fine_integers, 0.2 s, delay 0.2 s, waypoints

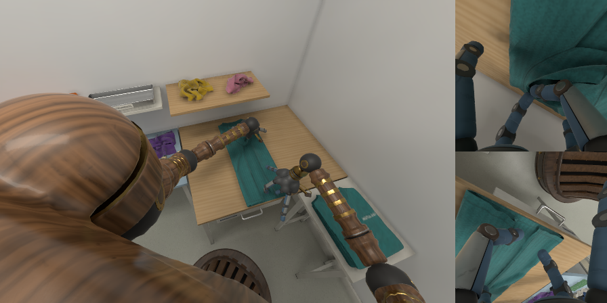R 544 65 860, -22 27 -94, -62 70 35, 44, tips 0 -32 179, 144 0 159, 0 32 179, -146 0 158. L 883 412 848, 56 30 -77, -68 -36 -64, 0, tips 0 11 175, 116 0 177, 0 -7 173, -116 0 177. Base. Head 35 52. Camera 99 45 1699, 50 35 -79, 57 -82 0
54423,6480,85974,10568,-27887,-5154,4383,0,-3170,17860,14401,-1,15937,22,3172,17876,-14573,8,15788,88267,41152,84795,-21485,12979,-4611,0,0,1105,17459,11603,-35,17670,2,-723,17267,-11555,-8,17681,0,0,0,6100,9091

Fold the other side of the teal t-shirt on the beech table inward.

54490,6387,86026,10569,-27883,-5164,4458,0,-3224,17848,14744,-2,15600,22,3187,17873,-14607,8,15766,90217,40806,82995,-21310,13019,-4712,0,0,-704,16157,11596,-7,17663,3,1821,15299,-11564,-8,17674,43,-26,2,6093,9089
